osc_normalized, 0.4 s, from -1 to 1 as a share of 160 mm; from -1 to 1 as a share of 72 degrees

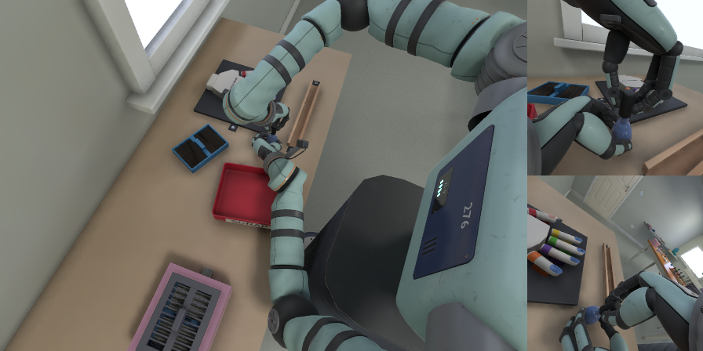R 414 -197 880, 0 0 -100, -49 -87 0, 9, tips 11 26 105, 20 47 105, 6 49 105. L 417 -193 823, 3 -78 -63, -100 -4 1, 25, tips 13 -19 104, 19 -56 106, 3 -57 105. Base. Camera 268 227 1513, 15 -40 -90, -90 -44 5

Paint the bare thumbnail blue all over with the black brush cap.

[-0.002, 0.000, 0.053, 0.000, 0.000, -0.356, 1.00, 0.006, -0.004, -0.002, 0.005, 0.008, 0.002, 0.000, 0.000, 0.000, 0.000, 0.000, 0.000, 0.000, 0.000, 0.000, 0.74, 0.000, 0.000, 0.000, 0.000, 0.000, 0.000, 0.000, 0.000, 0.000, 0.000, 0.000, 0.000]
